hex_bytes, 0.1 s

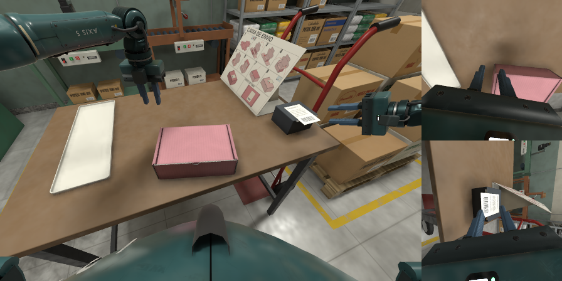R 399 314 422, -58 50 64, -34 -87 36, 34. L -195 288 467, -1 100 0, 100 1 -5, 30. Base. Head 0 46. Camera 450, 0 72 70, 100 0 0

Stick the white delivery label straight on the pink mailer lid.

800800800800800800AFE800800800800800800B947A273683D800800
